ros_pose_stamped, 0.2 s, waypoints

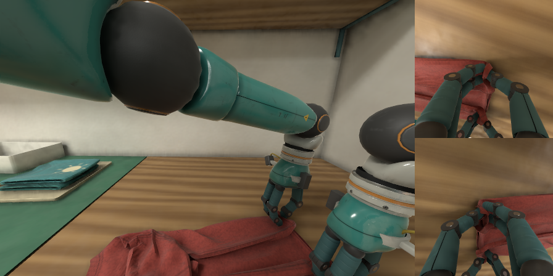R 399 -117 18, -6 11 -99, -49 86 13, 0, tips 0 -7 145, 12 5 146, -12 6 146. L 516 -52 19, -6 12 -99, 49 -86 -13, 0, tips 0 9 145, 12 -5 147, -12 -5 146. Base. Head 18 14. Camera 196 29 286, 92 29 -24, 30 -95 0
right_pose: {position: {x: 0.3991, y: -0.1168, z: 0.0183}, orientation: {x: 0.255, y: -0.965, z: -0.063, w: 0.016}}
right_gripper: {position: 0.0000}
right_thumb: {thumb_x: 0.0000, thumb_y: -0.0067, thumb_z: 0.1449}
right_index: {index_x: 0.0115, index_y: 0.0054, index_z: 0.1462}
right_middle: {middle_x: -0.0115, middle_y: 0.0063, middle_z: 0.1459}
left_pose: {position: {x: 0.5163, y: -0.0524, z: 0.0185}, orientation: {x: -0.964, y: -0.257, z: 0.016, w: 0.065}}
left_gripper: {position: 0.0000}
left_thumb: {thumb_x: 0.0000, thumb_y: 0.0095, thumb_z: 0.1451}
left_index: {index_x: 0.0115, index_y: -0.0049, index_z: 0.1470}
left_middle: {middle_x: -0.0115, middle_y: -0.0050, middle_z: 0.1458}
base: {forward: 0.0000, left: 0.0000, turn_left: 0.000}
head: {pan: 0.305, tilt: 0.247}

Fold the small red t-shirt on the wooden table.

right_pose: {position: {x: 0.3984, y: -0.1179, z: 0.0183}, orientation: {x: 0.256, y: -0.965, z: -0.050, w: 0.015}}
right_thumb: {thumb_x: 0.0000, thumb_y: 0.0181, thumb_z: 0.1291}
right_index: {index_x: 0.0115, index_y: -0.0156, index_z: 0.1352}
right_middle: {middle_x: -0.0115, middle_y: -0.0144, middle_z: 0.1355}
left_pose: {position: {x: 0.5162, y: -0.0521, z: 0.0190}, orientation: {x: -0.965, y: -0.257, z: 0.015, w: 0.052}}
left_thumb: {thumb_x: 0.0000, thumb_y: -0.0171, thumb_z: 0.1288}
left_index: {index_x: 0.0115, index_y: 0.0188, index_z: 0.1345}
left_middle: {middle_x: -0.0115, middle_y: 0.0153, middle_z: 0.1348}
